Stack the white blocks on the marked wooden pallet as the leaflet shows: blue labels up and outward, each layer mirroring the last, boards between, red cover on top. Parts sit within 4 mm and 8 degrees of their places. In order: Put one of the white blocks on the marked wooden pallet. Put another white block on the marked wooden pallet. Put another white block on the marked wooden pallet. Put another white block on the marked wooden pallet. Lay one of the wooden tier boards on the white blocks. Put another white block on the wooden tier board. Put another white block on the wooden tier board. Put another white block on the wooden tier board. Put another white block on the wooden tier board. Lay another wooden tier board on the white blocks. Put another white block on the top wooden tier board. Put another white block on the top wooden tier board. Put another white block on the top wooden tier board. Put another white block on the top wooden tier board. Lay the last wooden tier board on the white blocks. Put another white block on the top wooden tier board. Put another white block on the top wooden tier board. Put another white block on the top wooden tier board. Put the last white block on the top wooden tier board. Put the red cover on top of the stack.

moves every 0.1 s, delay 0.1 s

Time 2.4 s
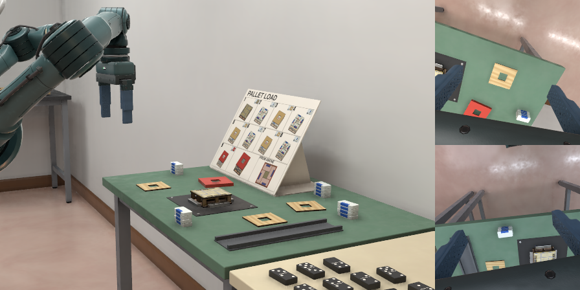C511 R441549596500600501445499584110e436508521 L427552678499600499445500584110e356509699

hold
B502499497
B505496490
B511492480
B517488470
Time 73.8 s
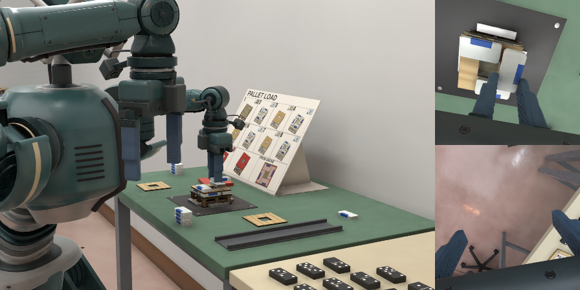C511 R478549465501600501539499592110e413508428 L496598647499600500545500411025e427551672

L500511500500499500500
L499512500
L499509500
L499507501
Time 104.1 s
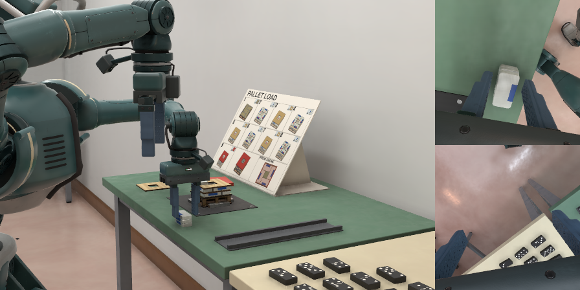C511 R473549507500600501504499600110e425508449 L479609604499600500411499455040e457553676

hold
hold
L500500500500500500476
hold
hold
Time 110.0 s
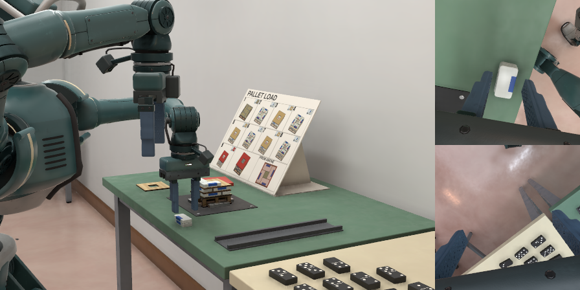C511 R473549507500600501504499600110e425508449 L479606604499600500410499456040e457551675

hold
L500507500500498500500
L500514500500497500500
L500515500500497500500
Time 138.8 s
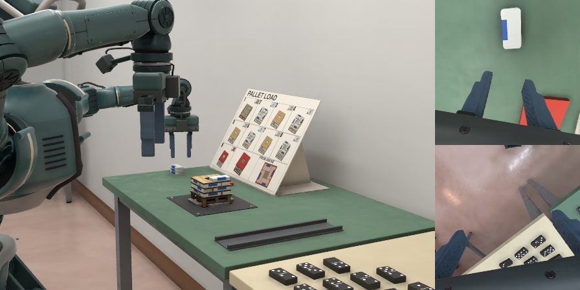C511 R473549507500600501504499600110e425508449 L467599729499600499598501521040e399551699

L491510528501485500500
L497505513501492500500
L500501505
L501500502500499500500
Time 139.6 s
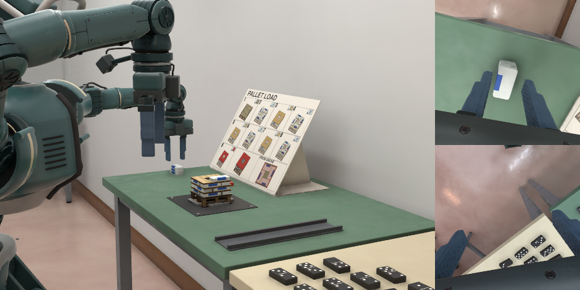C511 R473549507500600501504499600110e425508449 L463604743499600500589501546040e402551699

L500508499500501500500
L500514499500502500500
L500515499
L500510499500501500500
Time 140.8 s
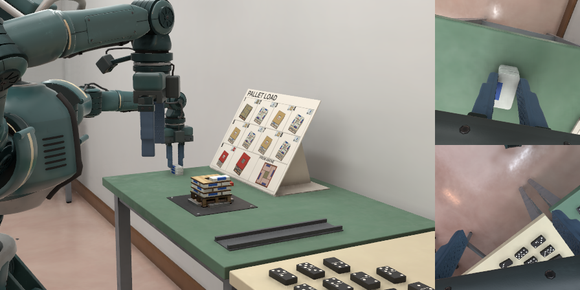C511 R473549507500600501504499600110e425508449 L463610742499600500590501544025e402551699

L500499500
L500494500
L500488499500501500500
L502484496500506500500
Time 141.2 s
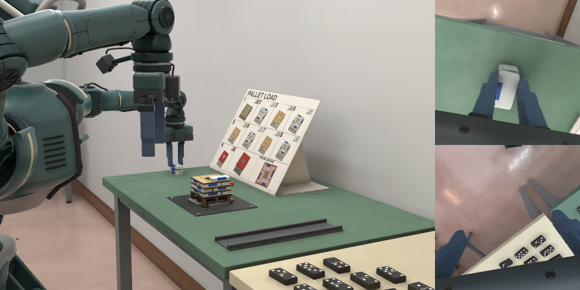C511 R473549507500600501504499600110e425508449 L463608742499600500590501544025e402551699

L505484490500514500500
L510484477500528500500
L515484464500541500500
L518484456500548500500
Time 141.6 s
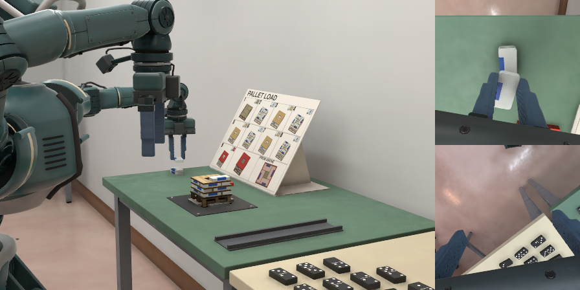C511 R473549507500600501504499600110e425508449 L466602736499600500599501516025e401550699

L519484452500550500500
L520485451499550500500
L521487450499551500500
L521489450499551500500
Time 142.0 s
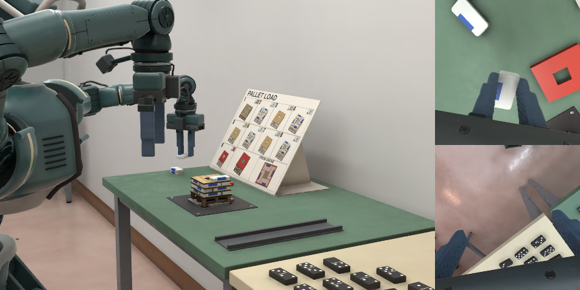C511 R473549507500600501504499600110e425508449 L474595716500600500584500447025e401550699

L521491450500550500500
L521492449500550500500
L521494449500550501500
L521495449499551500500
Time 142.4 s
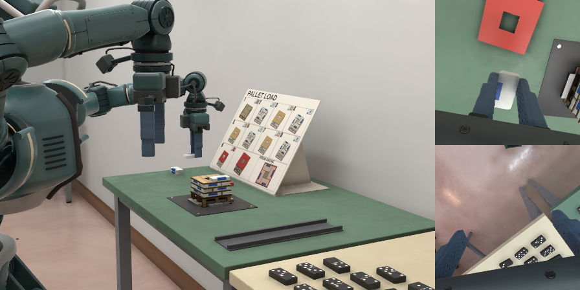C511 R473549507500600501504499600110e425508449 L484591693499600500518500402025e411550699

Re500500500 L521497449499551500500e529498494
L521499449500550500500
L522500450500550500500
L520503452500550500500
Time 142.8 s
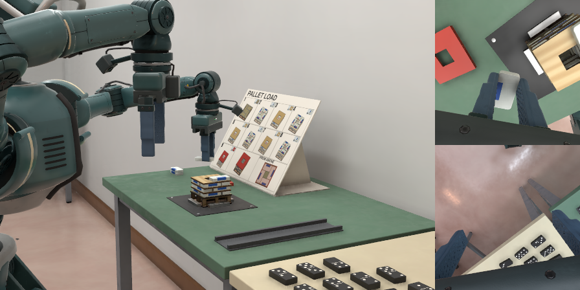C511 R473549507500600501504499600110e425508449 L493591671499600500447500415025e425550696

L518503457499546500500
L512503469499534500500
L507502483500520500500
L503501493500510499500
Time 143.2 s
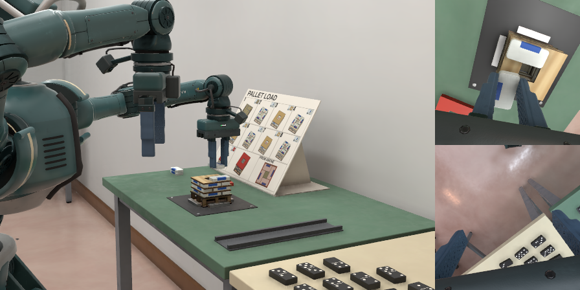C511 R473549507500600501504499600110e425508449 L499592658499600500414499450025e433550692

hold
hold
hold
L499505500
L499510499500501500500
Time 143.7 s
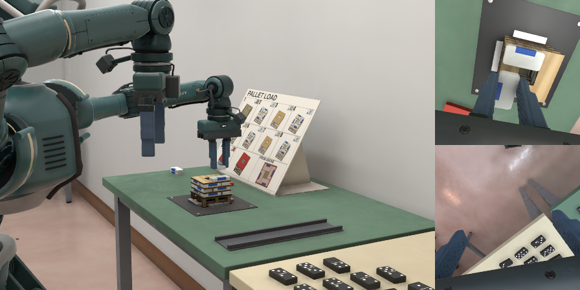C511 R473549507500600501504499600110e425508449 L499592657500600500411500455025e434551692

L499512499
L500511499
L501508499
L501506499
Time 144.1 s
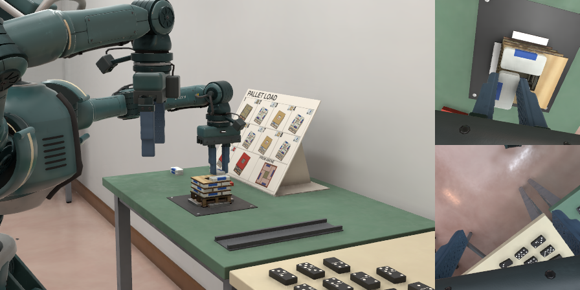C511 R473549507500600501504499600110e425508449 L499596657500600500410500456025e434551692

L500503499
hold
hold
hold
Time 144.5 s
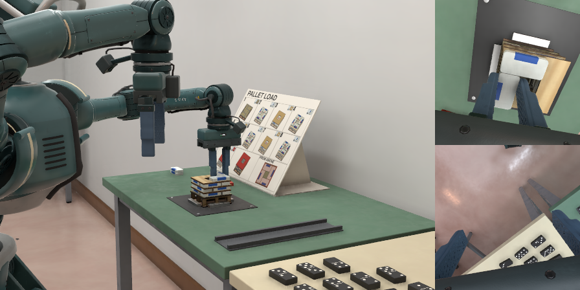C511 R473549507500600501504499600110e425508449 L499598657500600500410500456025e434552692

L500500500500500500515
hold
hold
hold
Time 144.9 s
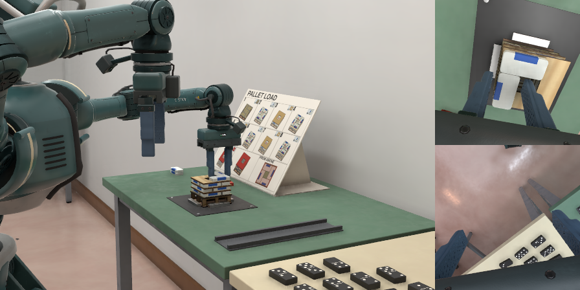C511 R473549507500600501504499600110e425508449 L499598657500600500410500456040e434552692

L500497500
L500492500
L499488503
L497487507
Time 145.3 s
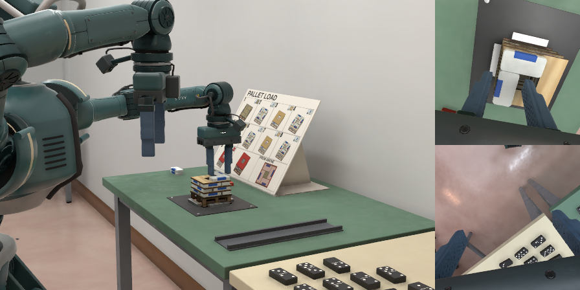C511 R473549507500600501504499600110e425508449 L499595657500600500410500456040e434551692

L492492520
L486498537
L480504550
L477506555
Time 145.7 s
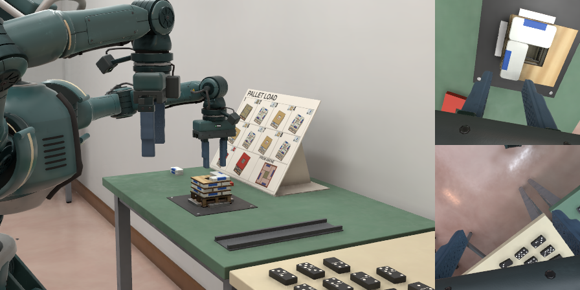C511 R473549507500600501504499600110e425508449 L495593667500600500410500456040e428551695

L476507558
L476507558500500501500
L477508557
L477509558
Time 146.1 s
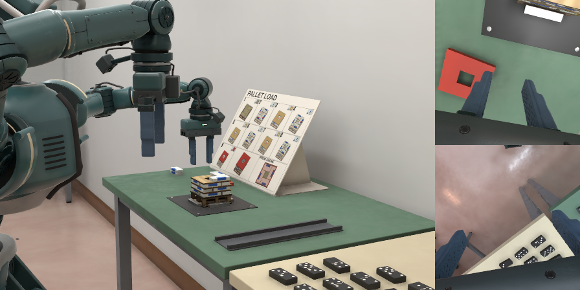C511 R473549507500600501504499600110e425508449 L485596691499600499410499456040e413551699

L477510557
L476510557
L476511556
L476512557e490502501
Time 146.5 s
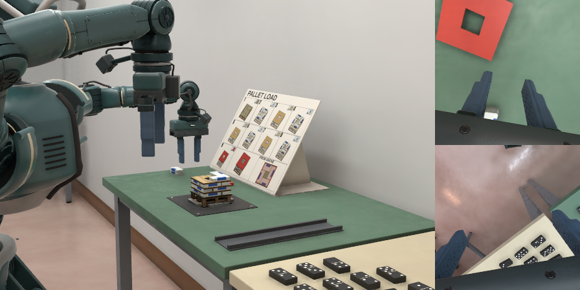C511 R473549507500600501504499600110e425508449 L473601718499600499410499455040e401549699

L478512555501501500500e497503501
L479512554e502502501
L483510541e505500501
L489507526e504500501
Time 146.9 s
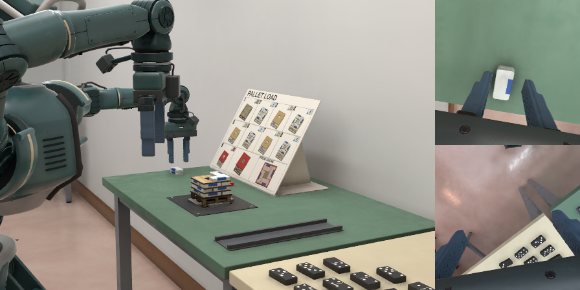C511 R473549507501600501504499600110e425508450 L464606739499600499410499456040e401550699

L496503512e503500501
L499501505e502500500
Le501500500
hold
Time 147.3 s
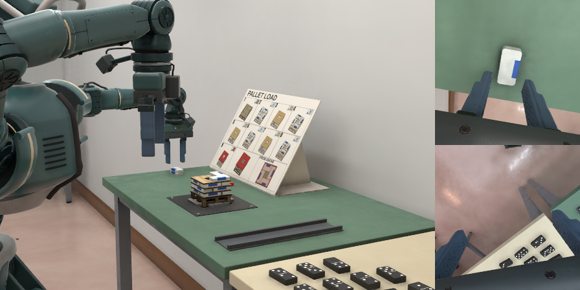C511 R473549507500600501504499600110e425508449 L463606743499600499410499456040e402550699

hold
hold
L499507501500497500500
L499514502500495500500
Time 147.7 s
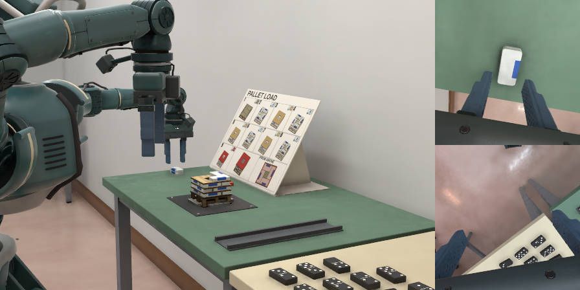C511 R473549507500600501504499600110e425508449 L463606743499600500410499456040e402550699

L499515502
L500511501500498500500
hold
hold
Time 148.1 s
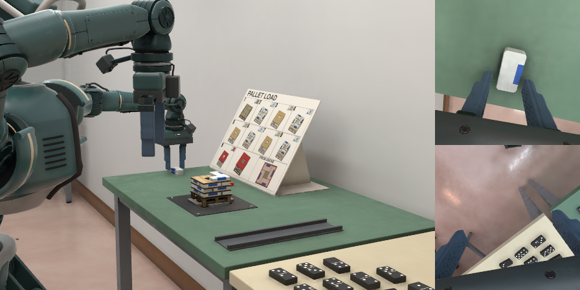C511 R473549507500600501504499600110e425508449 L462612743499600500413499452040e402550699

hold
L499500500500500500476
hold
hold
hold
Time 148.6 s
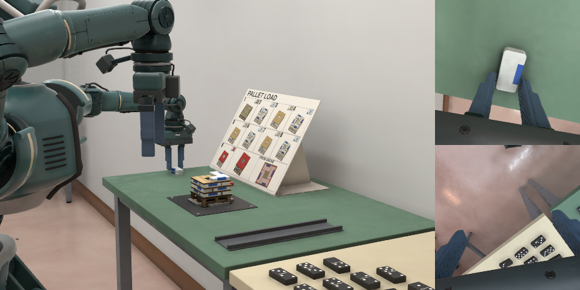C511 R473549507500600501504499600110e425508449 L462612743499600500413499451026e402550699

hold
hold
L500497500
L500491500
L501486497
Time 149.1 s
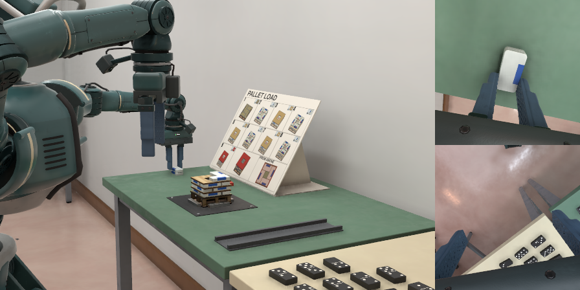C511 R473549507500600501504499600110e425508449 L462611743499600500413499451025e402550699

L502484492
L506483480
L510481463
L513480449500501500500
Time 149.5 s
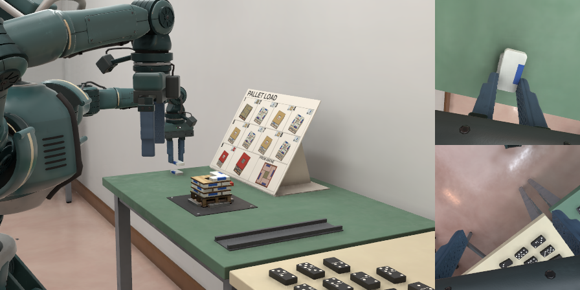C511 R473549507500600501504499600110e425508449 L464604737499600500413499451025e400550699

L514481442e494501501
L515482439499501500500e500503501
L516484437e506502500
L516486437e511500501
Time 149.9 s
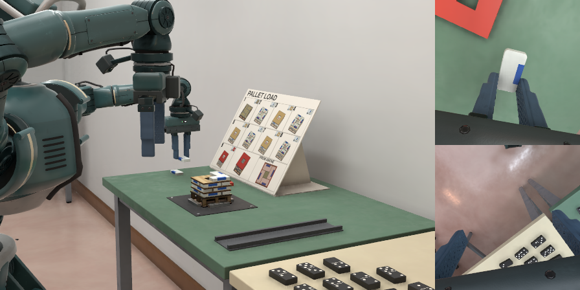C511 R473549507500600501504499600110e425508450 L470596714499600501412500453025e397550699

L516489437499501500500e517501500
L516491436
L516493436499501500500
L516495435
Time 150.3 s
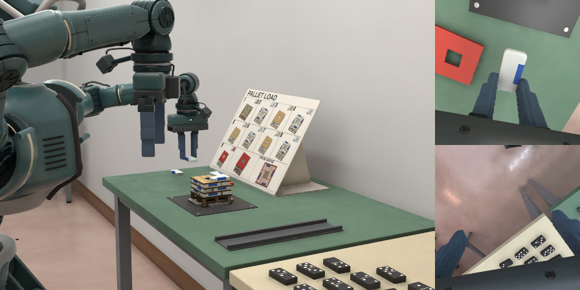C511 R473549507500600501504499600110e425508450 L477592687500600500411500454025e403550699

L516497437499501501500
L516499439
L515501440499501500500e540499489
L511502453e532498489
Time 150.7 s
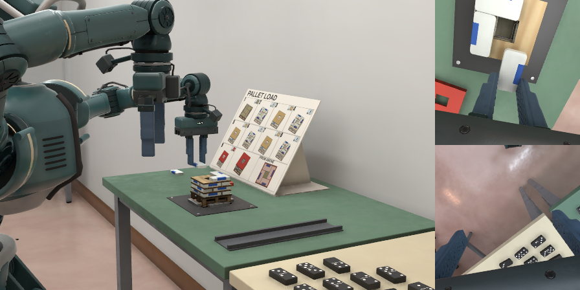C511 R473549507500600501504499600110e425508450 L484591661499600500411499455025e418551697

L507502470e519498492
L504501486
L502500495
L501500499
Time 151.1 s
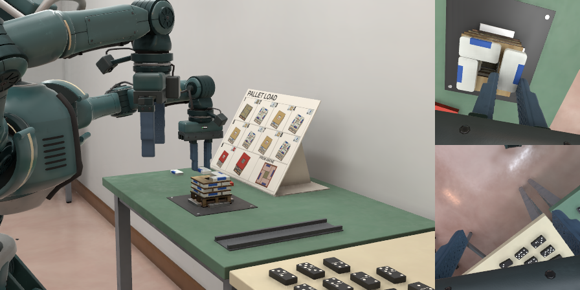C511 R473549507500600501504499600110e425508449 L487591650499600500411499455025e428550695

hold
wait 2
L499506502
L499511503500499500500
L499513503
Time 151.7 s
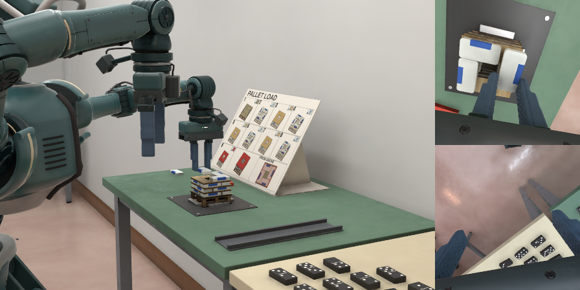C511 R473549507500600501504499600110e425508449 L487592650499600499411499455025e428550695

L500510501500499500500
L501508500
L502505500
L501503501
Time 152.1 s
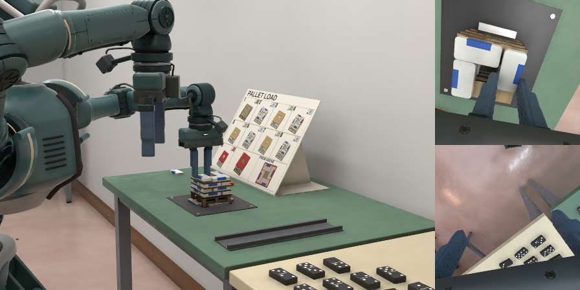C511 R473549507500600501504499600110e425508449 L487597651499600499411499454025e427551695

hold
hold
L500501500500500500515
hold
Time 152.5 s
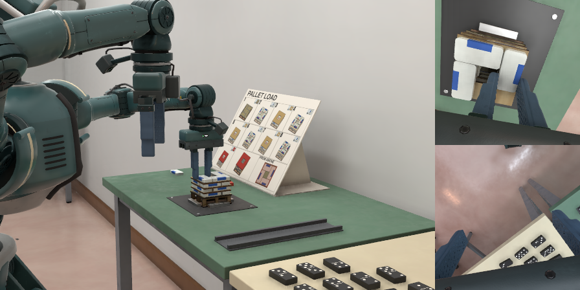C511 R473549507500600501504499600110e425508449 L487597651499600500411499454026e427551695

hold
hold
L500496500
L500491500
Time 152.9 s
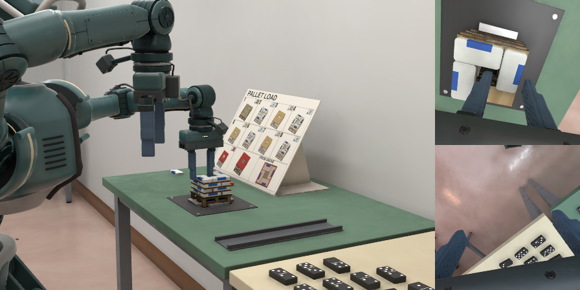C511 R473549507500600501504499600110e425508449 L487597651499600500411499454040e427551695

L499487503
L498488508
L495493521
L490500539
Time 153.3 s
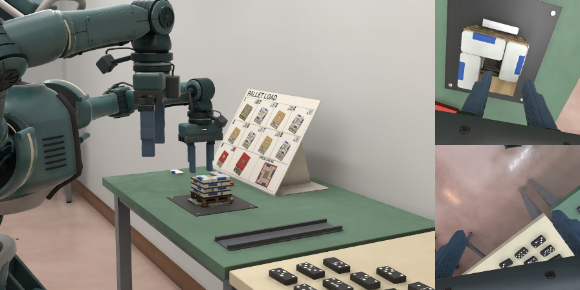C511 R473549507500600501504499600110e425508449 L486593655499600500411499454040e425550696

L486505553
L485508560500499500500
L485508561
L484509562
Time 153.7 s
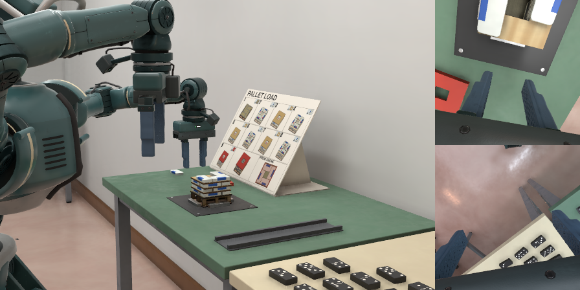C511 R473549507500600501504499600110e425508449 L481595675499600499412499453040e412550699

L484510562
L484511561
L484511561501499500500
L484512561e488501501
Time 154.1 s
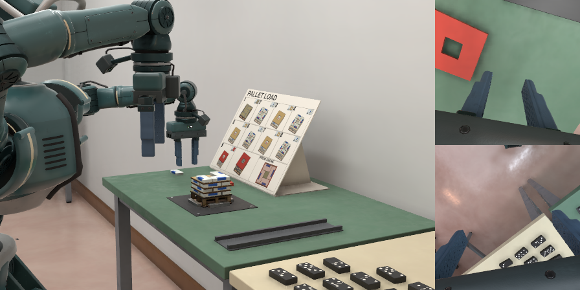C511 R473549507500600501504499600110e425508449 L474599701499600499412499453040e400550699

L484512562e494502501
L485513561e500502500
L485513559
L486514555501500501500
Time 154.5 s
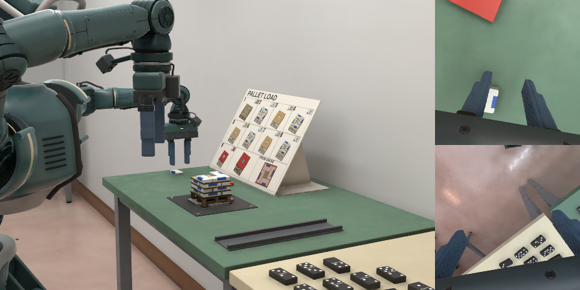C511 R473549507500600501504499600110e425508449 L467604727499600499412499452040e397550699

L489511545
L493508528
L498503513
L500501504
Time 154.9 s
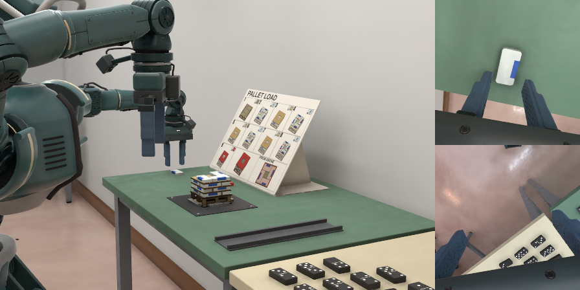C511 R473549507500600501504499600110e425508449 L462608743499600499412499452040e401550699

L501501501
hold
L500500500
hold
hold
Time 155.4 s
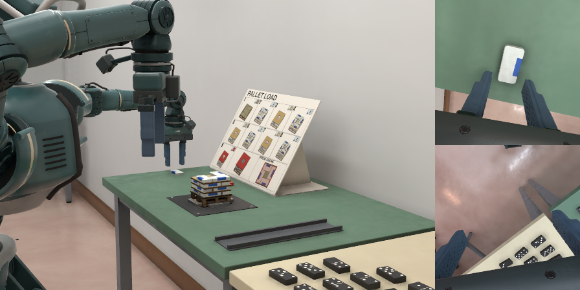C511 R473549507500600501504499600110e425508449 L462609743499600500412499452040e402550699

L500507500
L500514499
L500515499
L500510500
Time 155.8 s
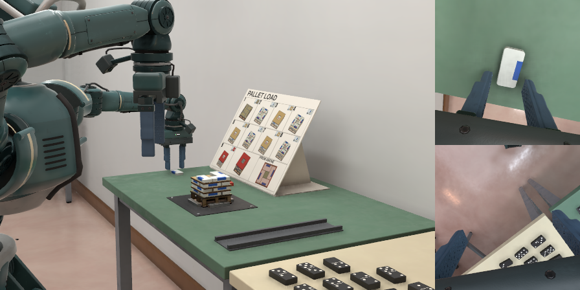C511 R473549507500600501504499600110e425508449 L462612743499600500412499452040e402551699

L500506500
hold
L500500500
hold
L500499500500500500476
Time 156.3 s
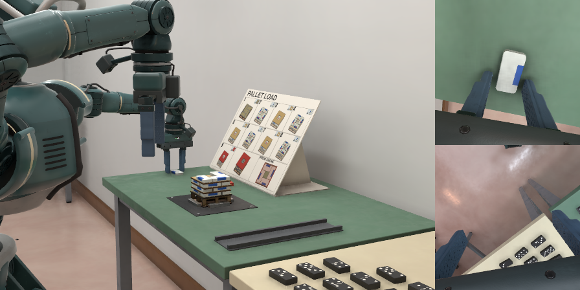C511 R473549507500600501504499600110e425508449 L462614743499600500412499452040e402551699

L500500500
hold
hold
L500499500
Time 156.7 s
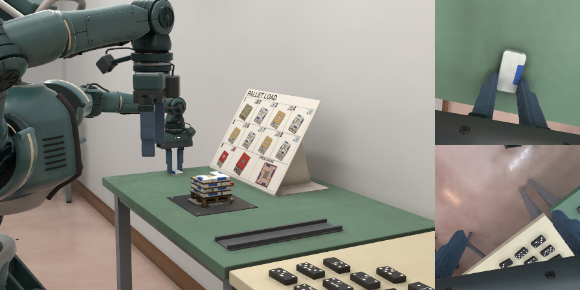C511 R473549507500600501504499600110e425508449 L462614743499600500412499452025e402551699

L500494500
L500488499
L501484495500504500500
L504482487500509500500
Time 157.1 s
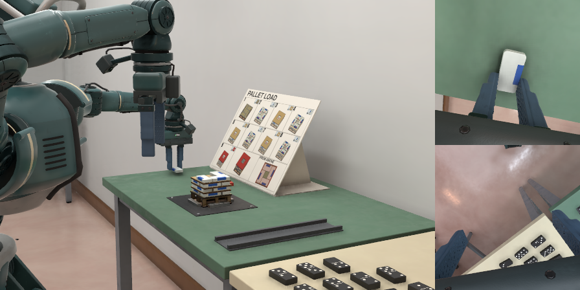C511 R473549507500600501504499600110e425508450 L462610742499600500411499454025e402550699

L510480470500519500500
L515478454500527500500
L518477444500532500500
L520478438499533500500
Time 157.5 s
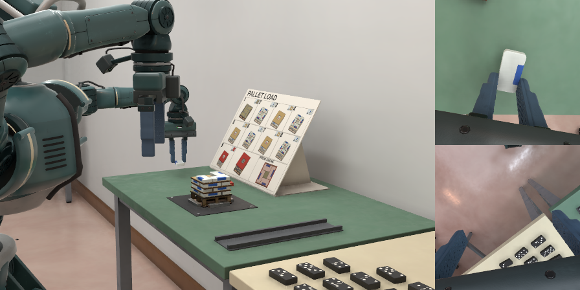C511 R473549507500600501504499600110e425508450 L467602729499600501402499481025e399549699

L520481436499534500500
L521483434499535500500
L521486433499535501500
L521489433499534501500
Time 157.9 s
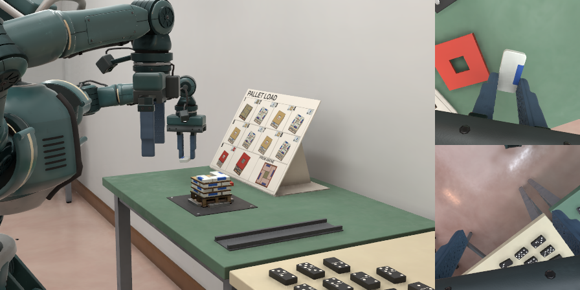C511 R473549507500600501504499600110e425508450 L476594702500600501404499530025e400549699

L522492433499534500500
L521495433499534500500e535502495
Re500498500 L520498436499533500500e538499493
L518501442499531500500e537499490
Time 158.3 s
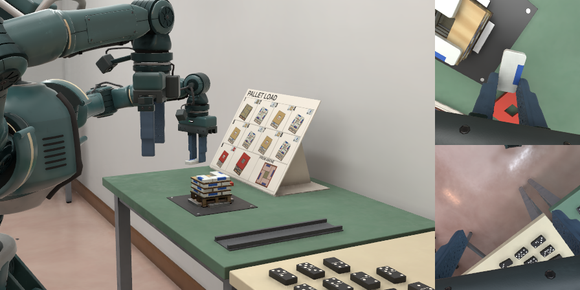C511 R473549507500600501504499600110e425508449 L485591675499600500430499571025e413551698

L513501460499522500500e527500492
L507501478500513500500
L503500491500506500500
hold
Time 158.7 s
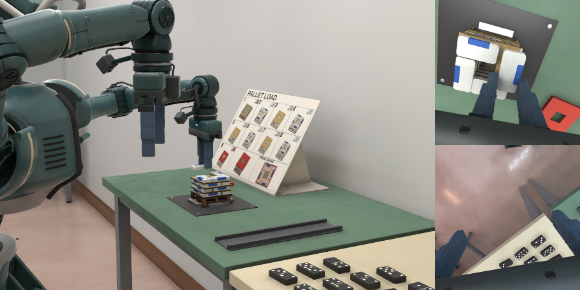C511 R473549507500600501504499600110e425508449 L490592660499600500453499588025e425550696

L500500500499501500500
L500501500
L500500500500500500500
hold
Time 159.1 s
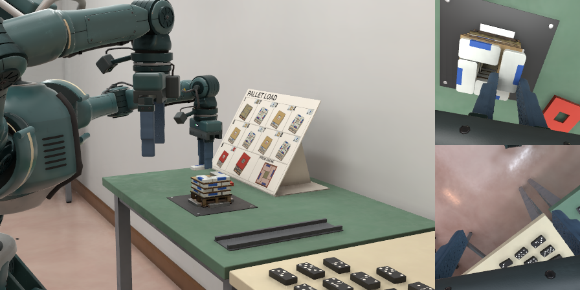C511 R473549507500600501504499600110e425508449 L490592660499600499455500589025e425550696

L500501500
L501506501
L501511501
L502512500500501500500
